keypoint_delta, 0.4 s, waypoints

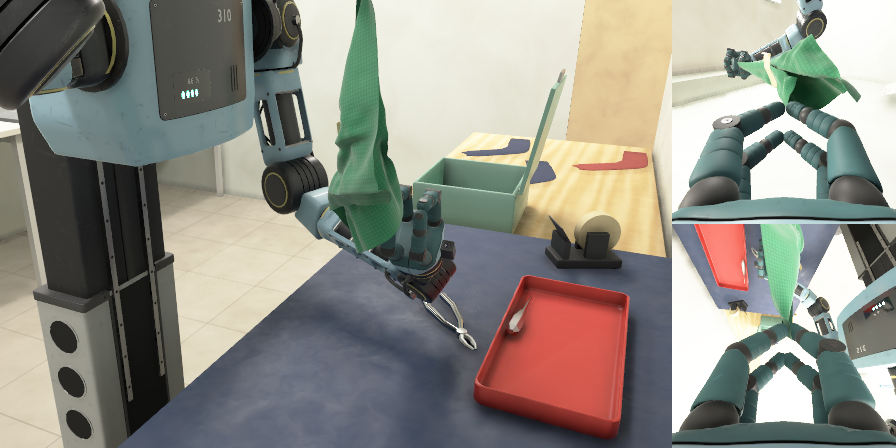R 29 -31 612, 14 77 62, -98 0 21, 0, tips 20 -2 131, 19 9 135, -19 5 132, -19 -4 132. L 84 235 674, -24 -69 -68, -28 72 -63, 0, tips 18 10 129, 19 -7 128, -19 -7 128, -19 7 128. Base. Camera 485, 0 35 94, 100 -1 0

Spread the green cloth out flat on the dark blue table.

R500500500t499532475i500449451m500456458r500545456 L498494491495512490503491508t500505502i500491504m500491503r500509503 B500500500
